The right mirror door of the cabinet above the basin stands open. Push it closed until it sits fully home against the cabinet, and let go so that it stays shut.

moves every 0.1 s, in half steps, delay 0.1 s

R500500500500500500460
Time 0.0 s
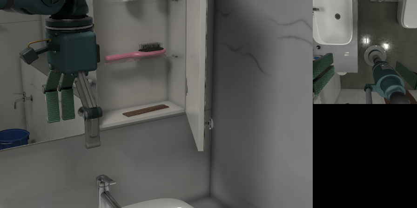C518 R458596495500600500549500413164e385506351

R511500509500500500460
R526500525500500500460
R549502548503500503500
R569502565508500503500
R583504579514500507460
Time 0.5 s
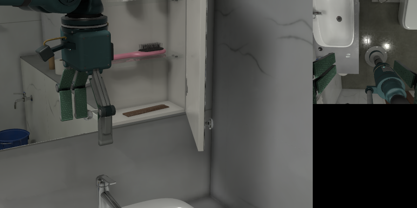C518 R468596504498600502549503413136e390503363

R587508583521500509460
R591510588528500511460
R590510584532502512460
R591510585534502515460
R591510588534500515460
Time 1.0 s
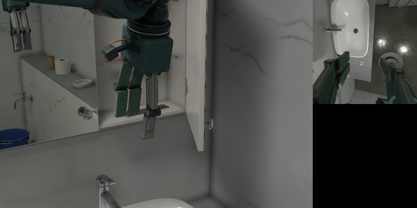C518 R496599530481594528546534418065e403500387

R591512588536502514460
R591512585537502516460
R593510584537502516463
R592510587537502516500
R591510585536502517500
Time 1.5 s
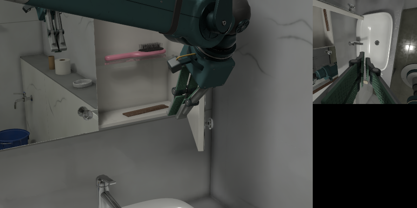C518 R519602552468578553539562432000e426503408

R593512584536502517500
R590510584534504515500
R587508583534504515500
R581508589531502515500
R569508599526502512500
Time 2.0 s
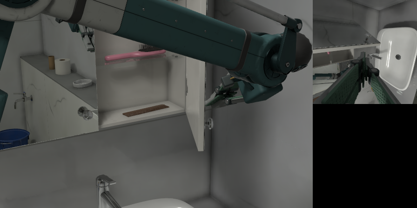C518 R543605575457553573526585454000e455515427

R547504607521504509500
R522502615515504505500
R494502613510504502500
R468500601506504500500
R456498572
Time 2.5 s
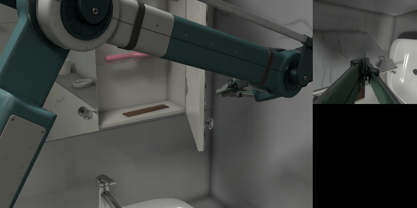C518 R547606605454543578522590463000e467527444

R451498542503504500500
R446496517
R441498505
R429500506
R416500509
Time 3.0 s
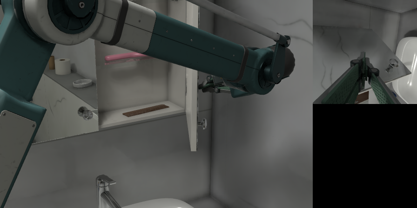C518 R530606611456542579521591464000e459523443

R407500514
R403498522
R406500528
R409500535
R412500541
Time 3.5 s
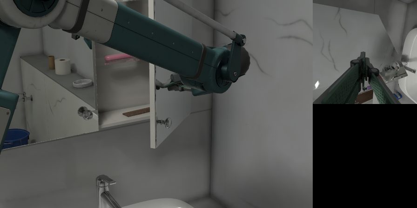C518 R504606619456542579521591463000e446517441

R415500549
R422498553
R430498554
R442500552
R451500550
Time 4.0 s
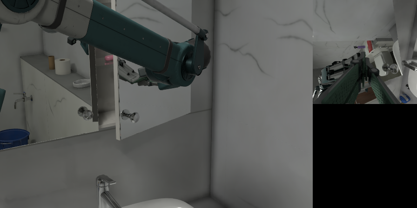C518 R486606632455543579521590463000e440517446

R460500545
R470500539
R478500532
R481500524
R490500513
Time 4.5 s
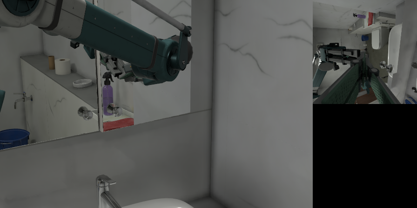C518 R477606643455543579521591463000e439519451

R498500504
R500500503
hold
hold
R512496480500500500540
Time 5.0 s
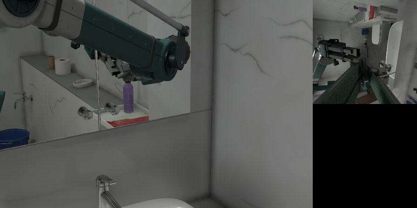C518 R477606643455542579521591463000e438519451

R525490458500500500540
R539484432500500500540
R546484419500500500540
R551482412500498500540
R549482413498498501540
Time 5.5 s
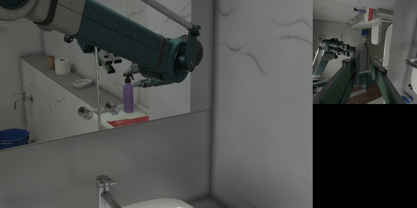C518 R487602625456542579521591464049e438514440

R542488430498498501540
R530490446499498498540
R515496474497500500540
R503496492498500501540
R501500502500498500540
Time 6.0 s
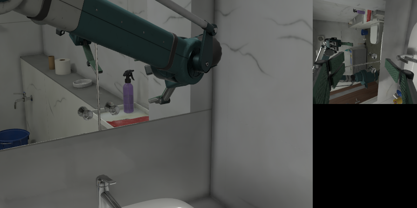C518 R494599613456542579521591463147e438511433

R500500503500498500528
R500500500
hold
hold
hold
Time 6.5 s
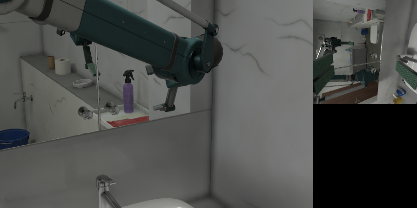C518 R494599613455542579521591463164e438512433

hold
hold
hold
hold
hold
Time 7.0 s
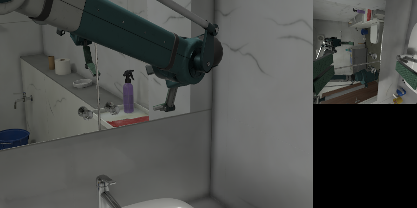C518 R494599613455542579521591463164e438512433

done
